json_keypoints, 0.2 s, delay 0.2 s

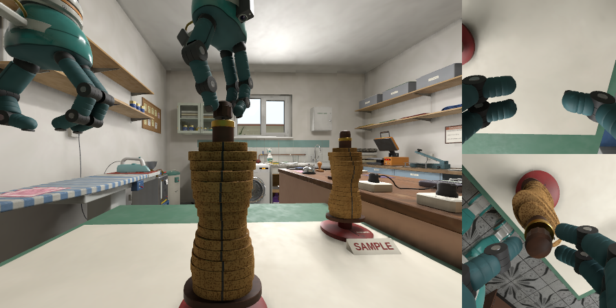R 414 5 301, 0 -2 -100, 84 -54 1, 30, tips 0 -24 145, 12 23 147, -12 22 146. L 410 230 263, -1 1 -100, 0 100 1, 38, tips 0 28 129, 12 -27 131, -12 -27 131. Base. Head -1 0. Camera 192 -2 234, 100 -2 0, -2 -100 0
{"right": {"points": [414.3, 7.7, 421.4, 393.2, 18.5, 301.1, 435.1, -8.6, 301.7], "thumb": [0.0, -24.3, 145.0], "index": [11.5, 23.0, 146.6], "middle": [-11.5, 22.3, 146.1]}, "left": {"points": [410.9, 228.3, 383.1, 409.7, 258.9, 263.5, 409.5, 201.1, 262.7], "thumb": [0.0, 28.2, 129.5], "index": [11.5, -26.7, 130.7], "middle": [-11.5, -26.6, 130.8]}, "base": [0.0, 0.0, 0.000], "head": [-0.020, 0.000]}

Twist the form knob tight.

{"right": {"points": [414.4, 7.1, 422.0, 390.5, -3.9, 302.3, 437.5, 13.1, 301.7], "index": [11.5, 23.1, 146.5], "middle": [-11.5, 22.4, 146.0]}, "left": {"points": [410.6, 228.4, 383.4, 409.5, 259.0, 263.8, 409.3, 201.3, 263.0], "thumb": [0.0, 28.1, 129.5], "index": [11.5, -27.1, 130.6], "middle": [-11.5, -26.7, 130.7]}, "base": [0.1, 0.1, 0.000], "head": [-0.020, -0.001]}
